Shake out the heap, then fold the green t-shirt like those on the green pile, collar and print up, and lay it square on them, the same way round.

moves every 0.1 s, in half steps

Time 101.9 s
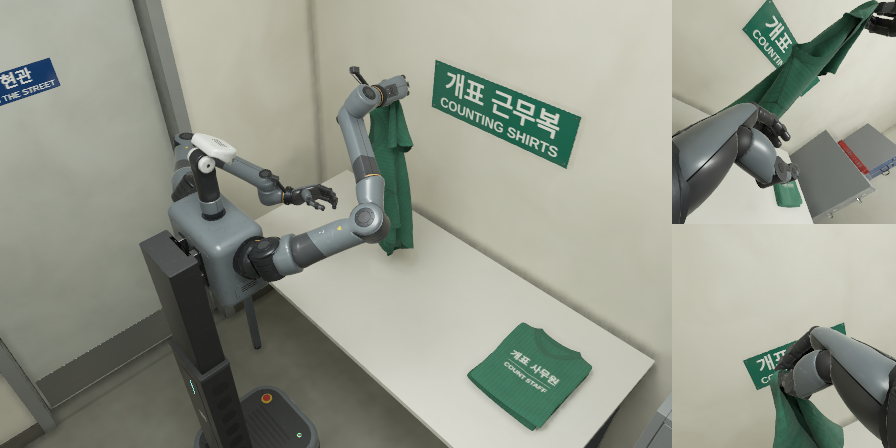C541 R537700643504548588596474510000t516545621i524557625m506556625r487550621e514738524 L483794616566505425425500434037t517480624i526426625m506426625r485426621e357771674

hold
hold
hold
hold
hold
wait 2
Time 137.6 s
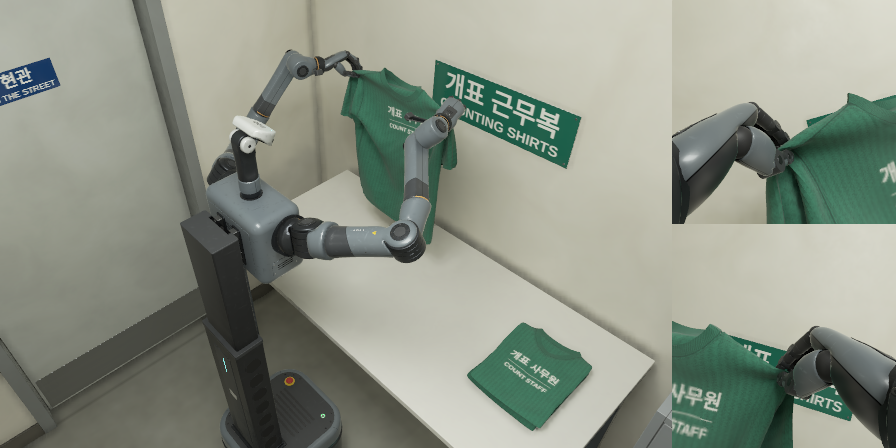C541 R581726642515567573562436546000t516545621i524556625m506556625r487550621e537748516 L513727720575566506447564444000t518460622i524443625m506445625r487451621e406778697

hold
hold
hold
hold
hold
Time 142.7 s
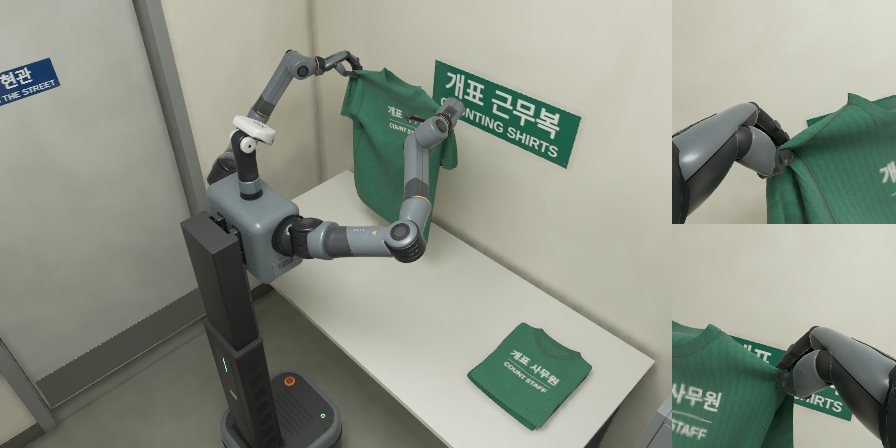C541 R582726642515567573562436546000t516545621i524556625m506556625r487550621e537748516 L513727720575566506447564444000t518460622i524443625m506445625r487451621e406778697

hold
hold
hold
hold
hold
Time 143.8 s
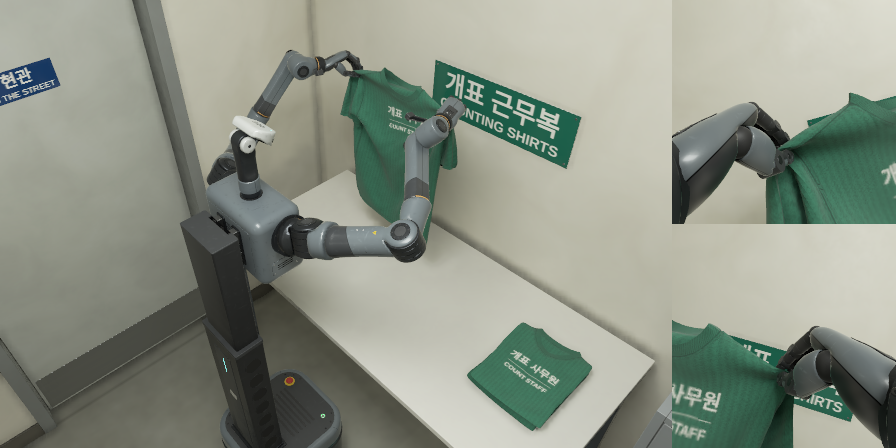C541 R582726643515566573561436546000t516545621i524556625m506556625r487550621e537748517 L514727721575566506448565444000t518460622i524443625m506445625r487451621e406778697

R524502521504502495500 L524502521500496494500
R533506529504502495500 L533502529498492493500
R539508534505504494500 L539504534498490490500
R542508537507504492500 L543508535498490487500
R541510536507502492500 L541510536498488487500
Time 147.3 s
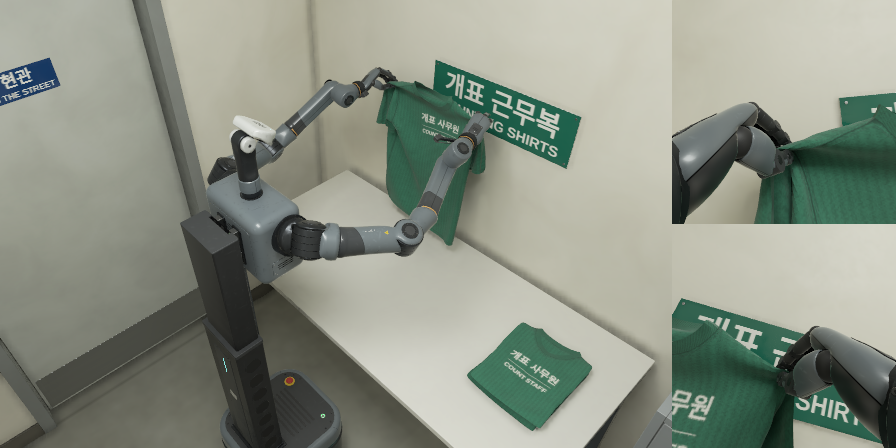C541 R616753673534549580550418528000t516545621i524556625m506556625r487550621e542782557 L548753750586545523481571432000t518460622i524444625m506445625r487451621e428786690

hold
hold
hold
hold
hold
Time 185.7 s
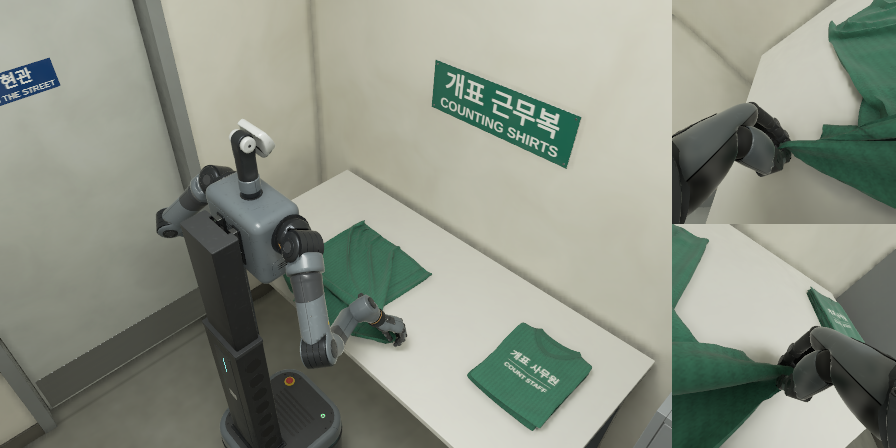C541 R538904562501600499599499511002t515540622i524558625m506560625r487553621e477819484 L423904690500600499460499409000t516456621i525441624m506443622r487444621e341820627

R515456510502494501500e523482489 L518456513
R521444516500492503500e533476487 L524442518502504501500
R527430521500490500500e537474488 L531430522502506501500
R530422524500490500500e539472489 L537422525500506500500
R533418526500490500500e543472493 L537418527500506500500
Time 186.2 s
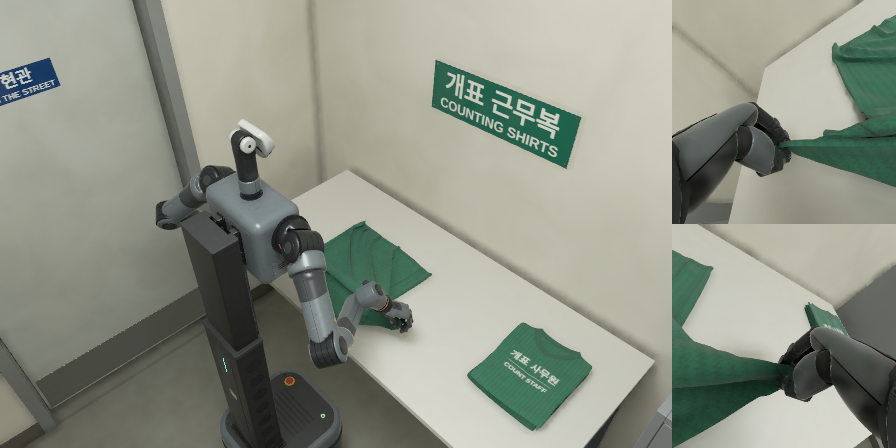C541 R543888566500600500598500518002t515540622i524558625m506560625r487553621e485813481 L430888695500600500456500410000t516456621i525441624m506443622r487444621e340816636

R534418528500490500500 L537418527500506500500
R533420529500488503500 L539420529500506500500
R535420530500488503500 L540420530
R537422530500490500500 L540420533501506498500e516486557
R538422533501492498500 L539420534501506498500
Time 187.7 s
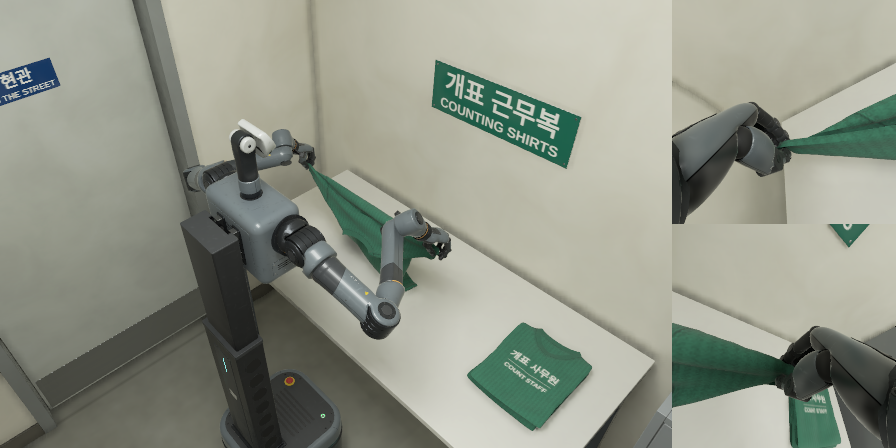C541 R574827593506600503592493537002t516541622i524558625m506560625r487553621e521799496 L462827722504600506443508418000t516455621i525441624m506443622r487444621e361806676

R548434542503494497500e542482543 L545432542504506498500
R550436544504494495500r500499500e540484546 L548434542504506498500
R551438542502494494500 L550436544504506495500
R551442545501494496500 L550438544504506495500
R551444545501496496500 L550442544505504497500
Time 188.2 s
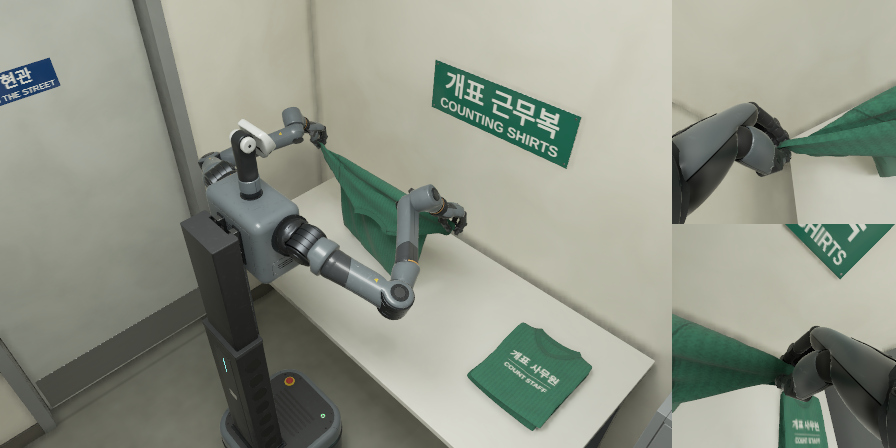C541 R587810604510599504590489542002t516541622i524558625m506560625r487552621e532794509 L475810733507599509439511422000t516455621i525441624m506443622r487444621e375800687

R553448546502496494500 L550444546505502497500
R554450548504498495500 L553448549505502497500
R557452547504500495500 L556450549504502495500
R558452549504500493500 L557452550505500494500
R559454552504500493500 L556452552507500495500
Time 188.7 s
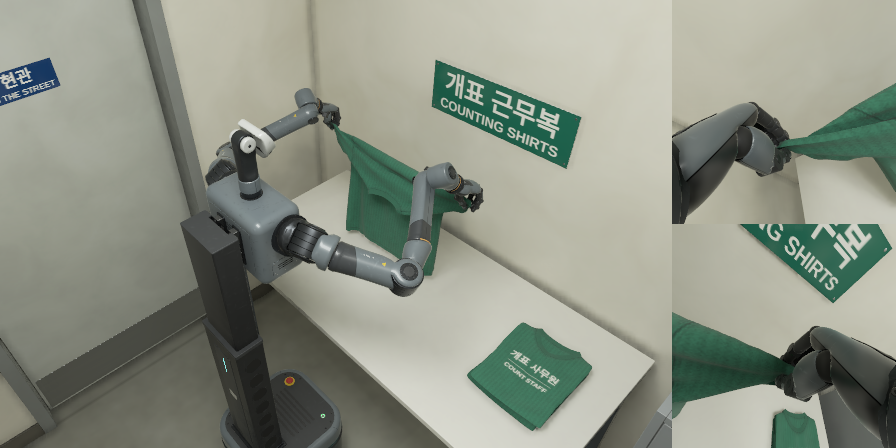C541 R601797615513599507589486543002t516541622i524558625m506560625r487552621e540790526 L488797744509599512438515423000t516455621i525441624m506443622r487444621e393793694

R560456553504500493500 L559454552507500495500
R562458554 L562454554507500495500
R563460555501500493500 L562458557507500495500
R563464555502500491500 L562460557
R559468552504500493500 L556466552505498497500
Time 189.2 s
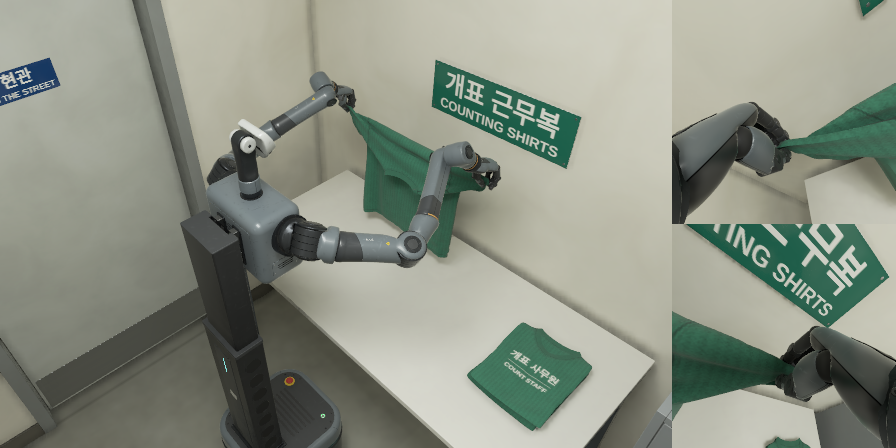C541 R619784631518598509588480543002t516541622i524558625m506560625r487552621e544782547 L506784760513598516438520424000t516455621i525441624m506443622r487444621e413783695

R551474542502500494500m500490496 L550470544507498495500
R539480532502500494500 L538478533
R527486521 L524482524
R515492510501500496500 L511490512504500498500
Rt504525489
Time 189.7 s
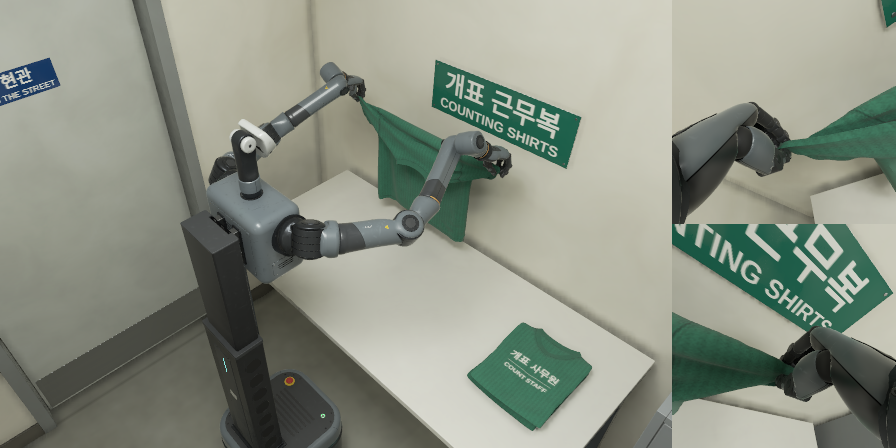C541 R628779639520597511587477543002t516541622i524558625m506560625r487552621e543775560 L515779768515597518439523424000t516455621i525441624m506443622r487444621e426775693

hold
hold
Rt504525488i498481492
hold
hold
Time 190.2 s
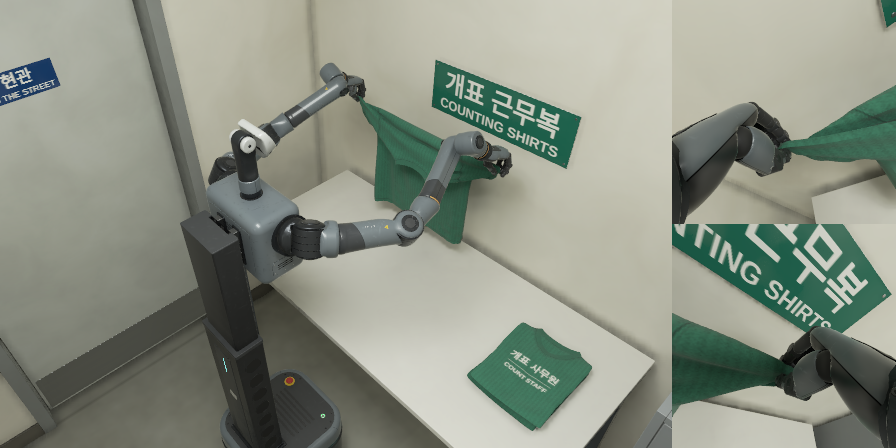C541 R628779639521597511587476543002t516541622i525559625m506560625r487552621e543775560 L515779768515597519439524424000t516455621i525441624m506443622r487444621e426776693

hold
R498498499
hold
hold
hold
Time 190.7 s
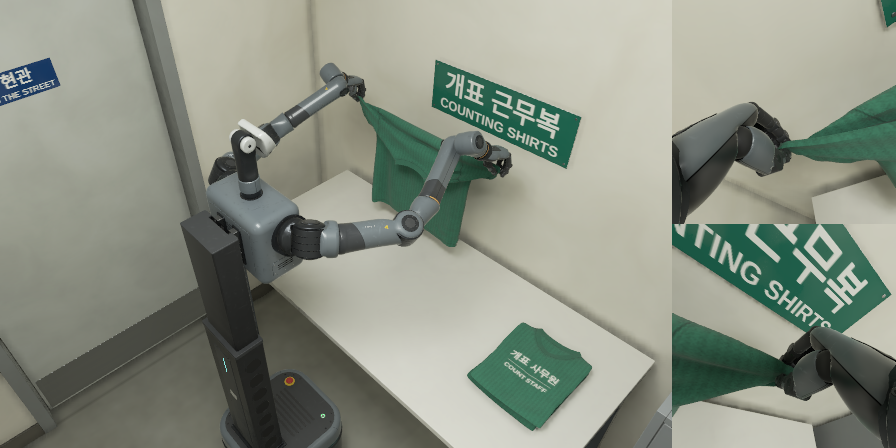C541 R628779639521597511587476543002t516541622i525559625m506560625r487552621e543775560 L515779768515597519439524424000t516455621i525441624m506443622r487444621e426776693

hold
hold
hold
hold
hold
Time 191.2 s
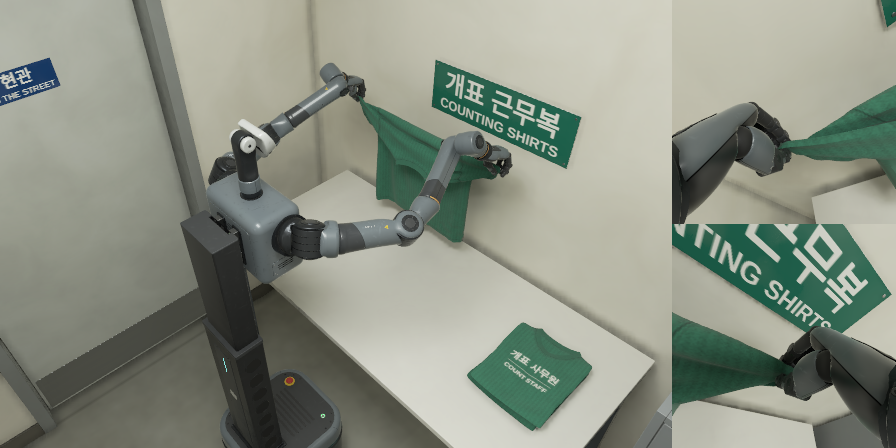C541 R628779639521597511587476543002t516541622i525559625m506560625r487552621e543775560 L515779768515597519439524424000t516455621i525441624m506443622r487444621e426776693

hold
hold
hold
hold
hold
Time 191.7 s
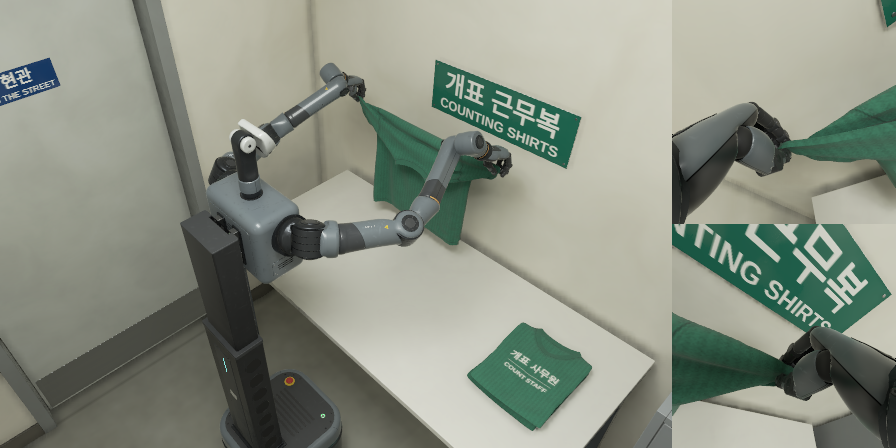C541 R628779639521597511587476543002t516541622i525559625m506560625r487552621e543775560 L515779768515597519439524424000t516455621i525441624m506443622r487444621e426776693

hold
hold
hold
hold
hold
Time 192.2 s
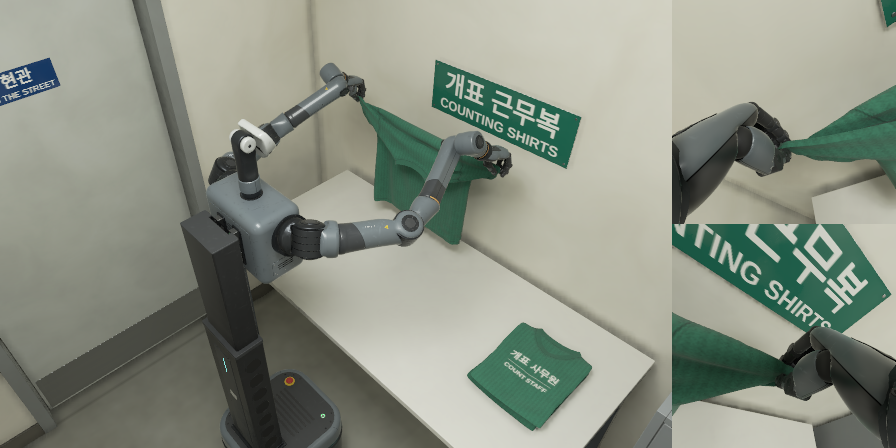C541 R628779639521597511587476543002t516541622i525559625m506560625r487552621e543775560 L515779768515597519439524424000t516455621i525441624m506443622r487444621e426776693

hold
hold
hold
R498510499 L499510502
R498522499 L499522502499500502500
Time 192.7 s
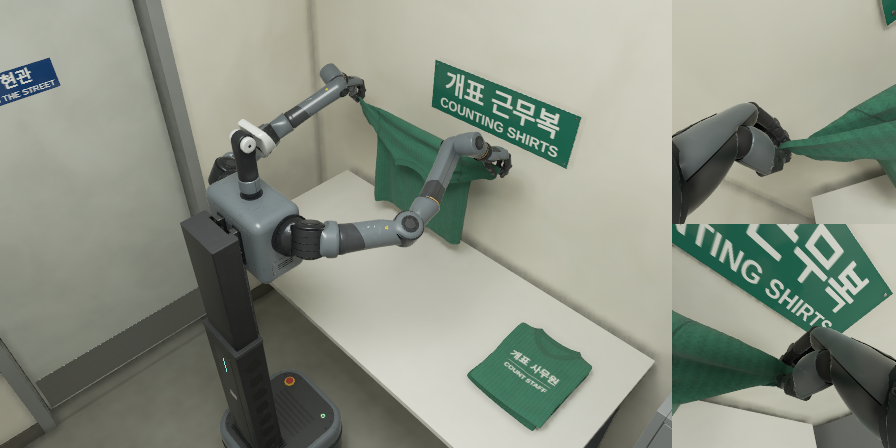C541 R628781639521597511587476543002t516541622i525559625m506560625r487552621e543776560 L515781768515597519439524424000t516455621i525441624m506443622r487444621e426776693

R500536500499500502500 L500538500
R499546502 L500548500497500500500
R497558500499500502500 L497558500497500500500
R496562499499500502500e499526486 L497564500497500500500
R494562498499500504500e499522489 L497564500496500502500
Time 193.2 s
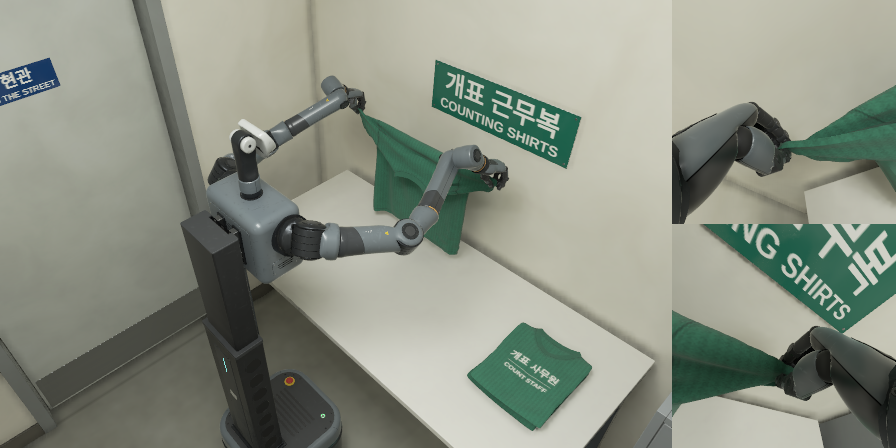C541 R627795640520598509588478543002t516541622i525559625m506560625r487552621e542782558 L515795768514598517439522424000t516455621i525441624m506443622r487444621e424783693

R494562495498502506500 L494560498496500505500
R488558487498500506500 L488558489495500506500e482520500
R479558479496500507500 L479558482492500506500
R470552471496500510500 L469554475492500506500
R465550467496500510500 L463552470492500506500
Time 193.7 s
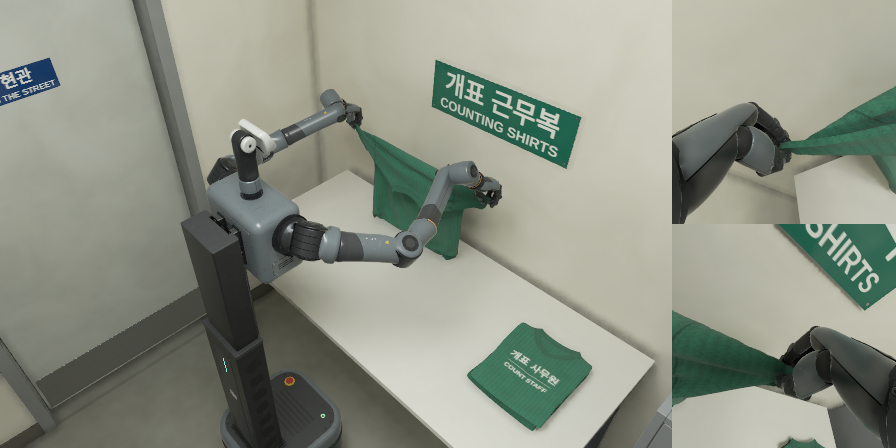C541 R622811635512599506589486543002t516541622i525559625m506560625r487552621e541789552 L510811764508599511438514423000t516455621i525441624m506443622r487444621e418790692

R464548465495500509500 L460550467490500505500
R464548465494502510500 L460548467489500506500
R465546467495502512500 L463546470491498508500
R465544467495502514500 L465546470489498509500
R465544467495502514500 L465544470486498509500
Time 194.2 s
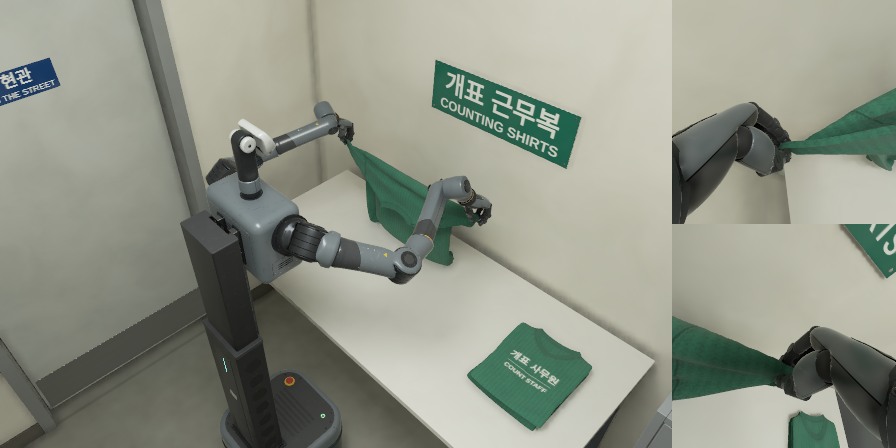C541 R612824627502600502590497543002t516541622i525558625m506560625r487552621e540796542 L500824755502600502438503422000t516455621i525441624m506443622r487444621e408797692

R464544465494504513500e495512466 L463542470486496509500
R462542464494504513500r500499500 L460542467488496508500
R461540466492502515500 L458542466488498508500
R461538466492502515500 L458540466486498509500
R461540463495504514500 L460542467486496509500e467508495
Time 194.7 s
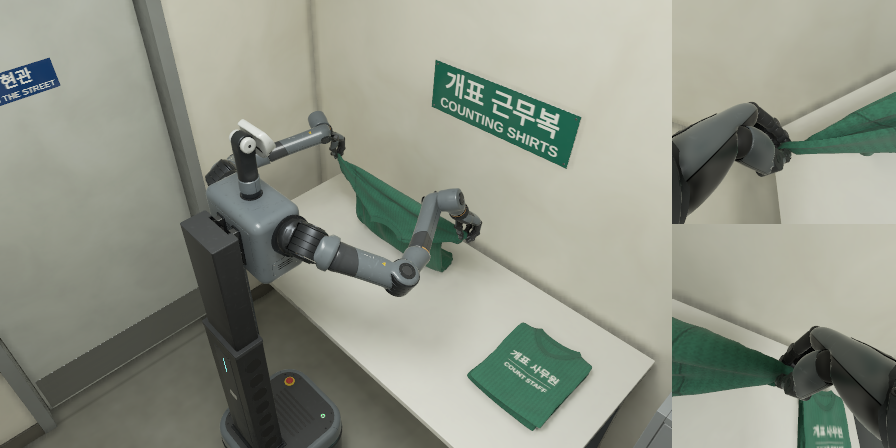C541 R602836618490599496591511540002t516541622i524558625m506560625r487551621e538800533 L490836746494599491440489420000t516455621i525441624m506443622r487444621e399803690

R461540463495504514500m500490496 L460542467486496509500
R459540462492502515500 L458540466488498511500
R459538462492502515500 L458538463489498509500
R459536462495504514500 L458538463488496508500
R458536463495504514500 L457538465486496509500
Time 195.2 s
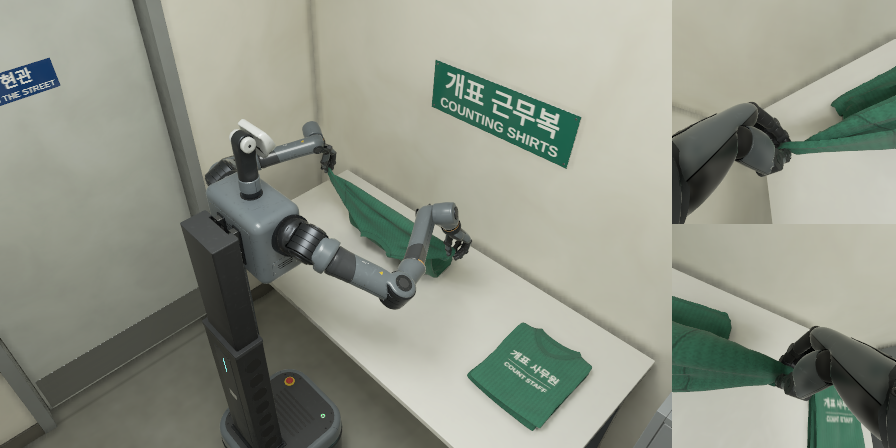C541 R591847608478597492590524536002t516541622i524558625m506559625r487551621e534804525 L479847736487597480444476420000t516455621i525441624m506443622r487444621e390806688

R458538463492502515500 L457538465486498509500
R461538463494502513500 L457538465486498509500
R461538463494502513500m500490496 L458538466489498509500
R459536462494502513500 L458538463489498509500
R459536462495500514500e487500470 L458538463488498508500
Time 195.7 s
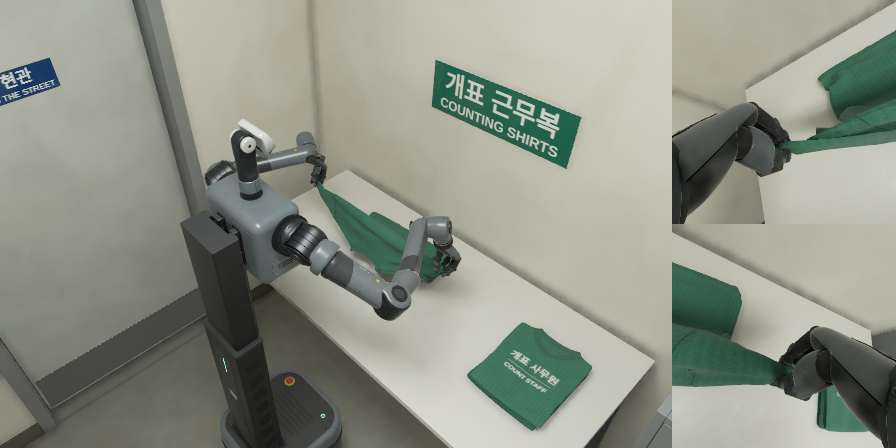C541 R579857598466593487587537533002t516540623i524558625m506559625r487551621e530806517 L467857726479593470448463423000t516455621i525441624m506443622r487444621e382809684

R458536463495500514500 L457536465488500508500
R458536463495500514500 L457536465488500508500
R458536463494500513500 L457536465488500508500
R459536462495500512500 L457536465488500508500
R459536462497500513500 L458536463488500508500
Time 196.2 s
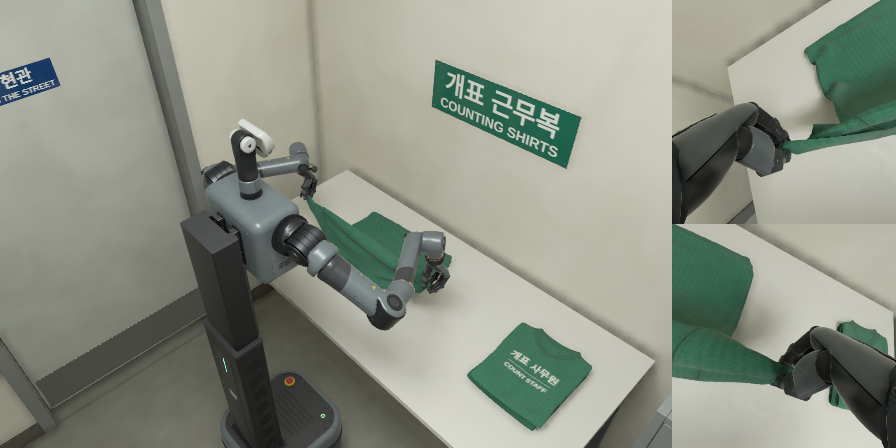C541 R568867588455588483582548531002t516540623i524558625m506559625r487551621e525807509 L456867716473588460451452427000t516455621i525441624m506443622r487444621e374810680

R459534462495500514500 L458536463488500508500
R456534462494500513500 L457534465488500508500
R458534463495500512500 L457534465489500509500
R461530466495500512500t504527487 L460530467491500508500
R467524468496500510500 L465526470490500505500
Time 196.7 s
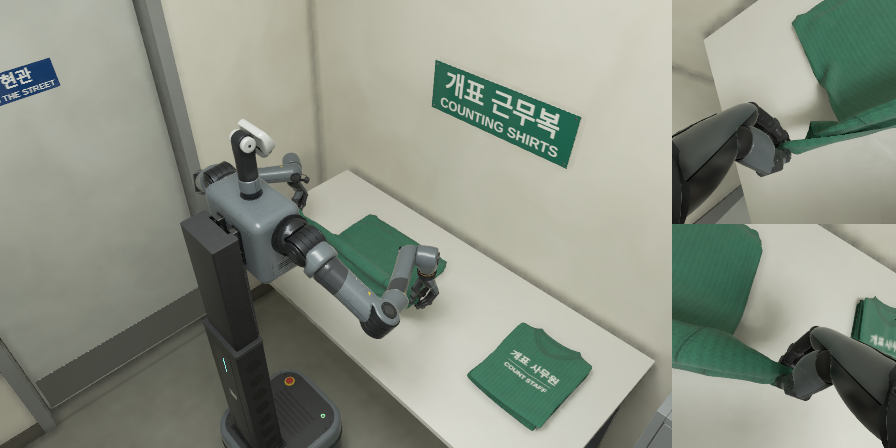C541 R557876578446581479576558529002t516540623i524557625m506559625r487551621e520808502 L444876707467581451455442433000t516455621i525441624m506443622r487444621e367812676

R474520475498500509500 L474520478493500505500
R482514484498500506500 L483512485495500503500
R492506493 L490506494
hold
L500500500
hold
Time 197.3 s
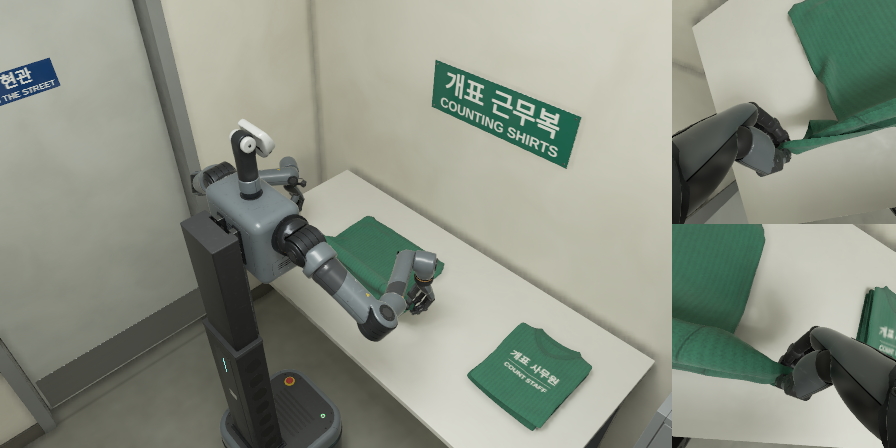C541 R553878575443579478574561528002t516540623i524557625m506559625r487551621e519808500 L441878704466579449456439435000t516455621i525441624m506443622r487444621e364812674

hold
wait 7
R501504498 L499504502
R501512498 L500512503
R501520498 L500520503
R501524498 L500524503502500501500
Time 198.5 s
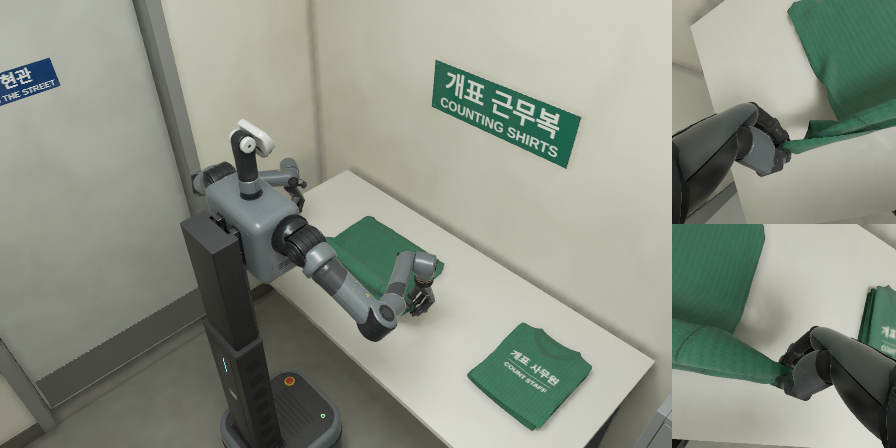C541 R554881575443579478574561528002t516540623i524557625m506559625r487551621e518809500 L441880704466579449456439435000t516455621i525441624m506443622r487444621e365813674

R501530498502500501500 L499530502
R501534498 L497534503
R500536497 L497536500
R498536499500500497500 L497536497501500498500
R495536496 L497536497504500498500
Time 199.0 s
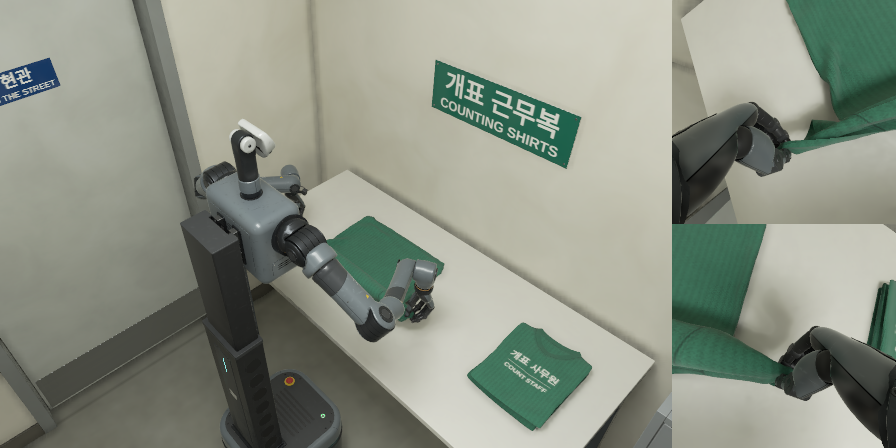C541 R554890575443579478574561528002t516540623i524557625m506559625r487551621e517812503 L441889704466579449456439434000t516455621i525441624m506443622r487444621e367815673

R494536495501500496500 L493538496
R494534495 L494536495503500497500e497504495
R492532493501500496500 L491532495503500497500
R488530489504502493500 L487528491507498495500
R483526485505506488500 L483526485512496492500
